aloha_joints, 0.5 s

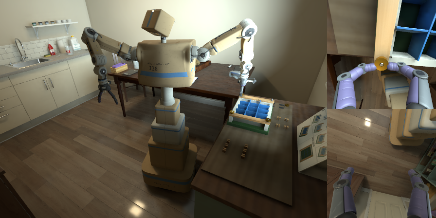R joints -38 136 19 129 -46 9 67, 295 -369 147, 0 0 -100, 0 100 0, 126, tips 0 -74 146, 0 74 147. L joints 6 125 -122 120 21 8 -113, -87 571 97, 1 0 -100, 99 -12 1, 20, tips 0 19 129, 0 -18 129. Torso joints 521. Base. Camera 1264 385 713, -82 -28 -49, -29 96 -6
[0.100, 2.185, -2.126, 2.087, 0.375, 0.143, -1.972, 0.16, 0.000, 0.019, 0.129, 0.000, -0.018, 0.129, -0.672, 2.376, 0.329, 2.255, -0.805, 0.163, 1.165, 1.00, 0.000, -0.074, 0.146, 0.000, 0.074, 0.147, 0.521, 0.000, 0.000, 0.000]

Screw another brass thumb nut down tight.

[0.096, 2.187, -2.116, 2.075, 0.372, 0.151, -1.968, 0.32, 0.000, 0.029, 0.130, 0.000, -0.029, 0.130, -0.672, 2.375, 0.329, 2.255, -0.805, 0.163, 1.165, 1.00, 0.000, -0.074, 0.146, 0.000, 0.074, 0.147, 0.521, 0.000, 0.000, 0.000]
